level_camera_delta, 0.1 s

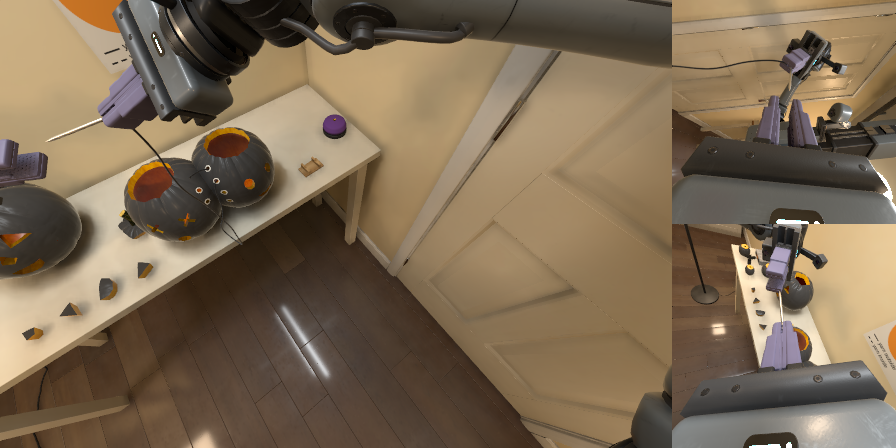R -227 191 230, -86 50 -9, -38 -50 78, 1. L -335 212 184, 99 -6 13, -3 -96 -27, 16. Base. Camera 635, 0 89 46, 100 0 0

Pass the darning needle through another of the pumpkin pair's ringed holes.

R500521503477517500499 L489524519485484512493 B500500500
